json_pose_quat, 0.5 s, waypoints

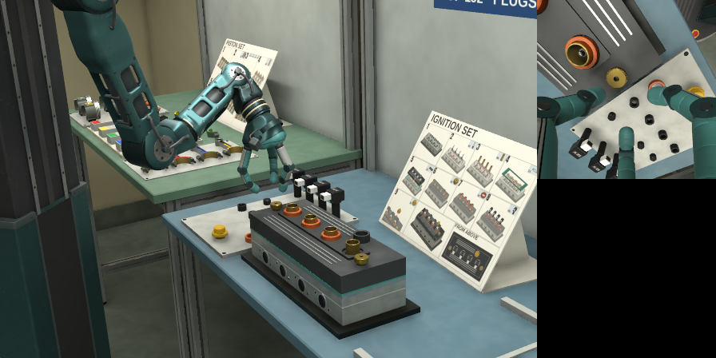R 278 317 159, 6 2 -100, -94 32 -5, 52, tips 0 -34 152, 30 17 152, -30 17 152. Base. Camera 910 -1139 715, -38 87 -33, 92 38 -6
{"arm": {"position": [0.278, 0.317, 0.159], "rotation": [0.031, -0.581, 0.813, -0.011], "gripper": 0.052, "thumb": [0.000, -0.034, 0.152], "index": [0.030, 0.017, 0.152], "middle": [-0.030, 0.017, 0.152]}, "base": [0.000, 0.000, 0.000]}

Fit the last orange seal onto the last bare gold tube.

{"arm": {"position": [0.214, 0.345, 0.071], "rotation": [0.005, -0.522, 0.853, -0.001]}}
